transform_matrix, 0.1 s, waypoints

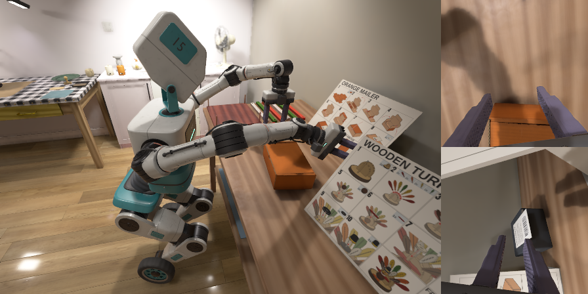R 785 -147 144, 93 -16 -32, -30 14 -95, 30. L 507 109 119, -1 -1 -100, 96 29 -1, 74. Base. Camera 334 -777 585, -7 83 -56, 100 8 0
right matrix: -0.198 -0.296 0.935 0.785 -0.977 0.137 -0.164 -0.147 -0.080 -0.945 -0.316 0.144; gripper: 0.030
left matrix: -0.287 0.958 -0.011 0.507 0.958 0.287 -0.005 0.109 -0.002 -0.012 -1.000 0.119; gripper: 0.074
base: 0.000 0.000 0.000

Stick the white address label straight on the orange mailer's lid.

right matrix: -0.198 -0.285 0.938 0.805 -0.978 -0.011 -0.210 -0.151 0.070 -0.959 -0.276 0.129
left matrix: -0.287 0.958 -0.004 0.507 0.958 0.287 -0.004 0.109 -0.002 -0.005 -1.000 0.118
